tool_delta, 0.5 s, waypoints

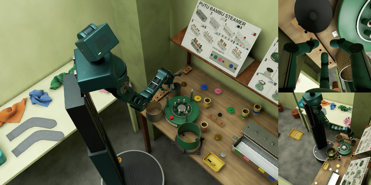R 42 1525 1191, 2 100 -3, -32 -2 -95, 29, tips 0 -23 152, 20 11 152, -20 11 152. Base. Camera 1648, -8 79 61, 99 11 0

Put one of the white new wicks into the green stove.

R456467528502498494501t500500500i500500500m500500500 B500500500
